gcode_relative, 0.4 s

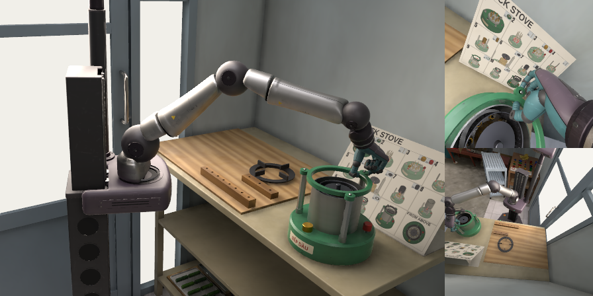R 697 -219 197, -6 4 -100, 95 30 -5, 20, tips 17 22 107, 17 70 108, 6 45 63, -10 43 56, -22 42 51. Base. Camera -28 -1377 776, 23 90 -37, 97 -22 6

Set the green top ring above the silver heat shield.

G91 G1 X-0.7 Y0.3 Z32.3 A0.0 B0.0 C0.0 S30.4
M100 (thumb) -1.5 -5.6 0.4
M100 (index) -1.2 8.0 -0.5
M100 (middle) 0.0 0.0 6.2
M100 (ring) 0.4 -1.4 6.2
M100 (little) 0.3 -1.4 4.5
